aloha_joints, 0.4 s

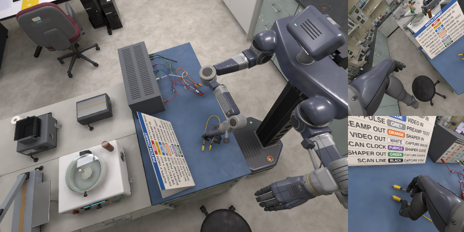R joints -6 80 -95 88 46 -97 136, 458 93 908, 11 24 -96, 81 -59 -6, 14, tips 17 26 106, 17 66 108, 7 44 74, -10 41 66, -21 39 60. L joints 81 98 -30 87 90 -113 9, 377 433 1260, 0 0 -100, -100 0 0, 96, tips 15 12 123, 21 -106 124, 4 -106 125, -13 -107 122, -28 -104 102. Torso joints 566. Base. Camera 639 438 1994, -2 -47 -88, -96 26 -12
[1.414, 1.713, -0.528, 1.510, 1.566, -1.977, 0.153, 1.00, 0.015, 0.012, 0.123, 0.021, -0.106, 0.124, 0.004, -0.106, 0.125, -0.013, -0.107, 0.122, -0.028, -0.104, 0.102, -0.102, 1.395, -1.662, 1.534, 0.798, -1.700, 2.371, 0.14, 0.017, 0.026, 0.106, 0.017, 0.066, 0.108, 0.007, 0.044, 0.074, -0.010, 0.041, 0.066, -0.021, 0.039, 0.060, 0.566, 0.000, 0.000, 0.000]

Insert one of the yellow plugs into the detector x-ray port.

[1.414, 1.713, -0.528, 1.510, 1.567, -1.978, 0.153, 1.00, 0.015, 0.012, 0.123, 0.021, -0.106, 0.124, 0.004, -0.106, 0.125, -0.013, -0.107, 0.122, -0.028, -0.104, 0.102, -0.118, 1.405, -1.679, 1.550, 0.776, -1.737, 2.391, 0.09, 0.017, 0.029, 0.106, 0.018, 0.064, 0.107, 0.006, 0.044, 0.074, -0.010, 0.040, 0.066, -0.021, 0.039, 0.060, 0.566, 0.000, 0.000, 0.000]
